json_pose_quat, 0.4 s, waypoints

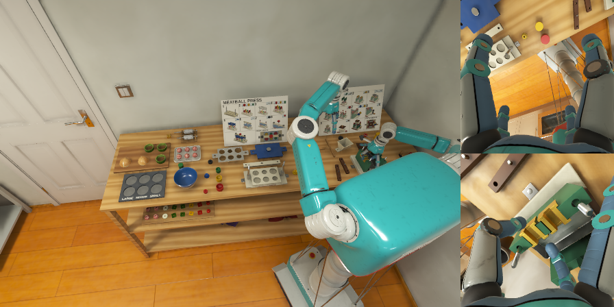R 368 -378 96, 3 11 -99, -28 -95 -11, 40, tips 0 -28 124, 95 0 109, 0 26 123, -96 0 109. L 467 -57 418, 0 0 -100, 0 -100 0, 126, tips 0 73 123, 73 0 123, 0 -73 123, -73 0 123. Base. Camera -168 652 1211, 61 -23 -76, -39 -92 -4
{"right": {"position": [0.368, -0.378, 0.096], "rotation": [0.057, -0.988, 0.142, -0.007], "gripper": 0.040, "thumb": [0.000, -0.028, 0.124], "index": [0.095, 0.000, 0.109], "middle": [0.000, 0.026, 0.123], "ring": [-0.096, 0.000, 0.109]}, "left": {"position": [0.467, -0.057, 0.418], "rotation": [0.002, -1.000, 0.001, -0.001], "gripper": 0.126, "thumb": [0.000, 0.073, 0.123], "index": [0.073, 0.000, 0.123], "middle": [0.000, -0.073, 0.123], "ring": [-0.073, 0.000, 0.123]}, "base": [0.000, 0.000, 0.000]}

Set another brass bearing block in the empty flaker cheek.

{"right": {"position": [0.367, -0.378, 0.106], "thumb": [0.000, -0.027, 0.124], "index": [0.096, 0.000, 0.109], "ring": [-0.096, 0.000, 0.108]}}
